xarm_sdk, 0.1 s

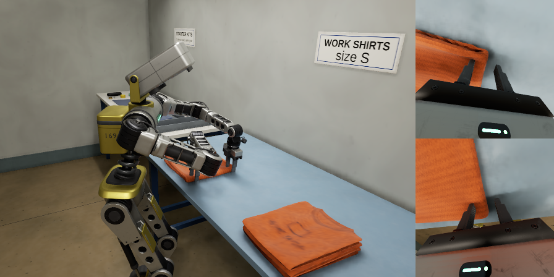R 256 121 37, -6 9 -99, 49 -86 -10, 44. L 446 228 38, -5 9 -99, 49 -86 -11, 44. Base. Camera 293 -1222 724, 2 94 -34, 100 -1 2
right.set_servo_cartesian([256.4, 121.2, 37.2, -174.0, 0.3, 29.7])
right.set_gripper_position(339)
left.set_servo_cartesian([445.7, 227.9, 37.6, -173.8, 0.1, 29.7])
left.set_gripper_position(343)
base.move(0.0, 0.0, 0.0)

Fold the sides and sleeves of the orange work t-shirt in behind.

right.set_servo_cartesian([256.2, 120.1, 30.2, -173.9, -0.4, 29.7])
left.set_servo_cartesian([445.7, 227.9, 30.6, -173.8, 0.1, 29.8])
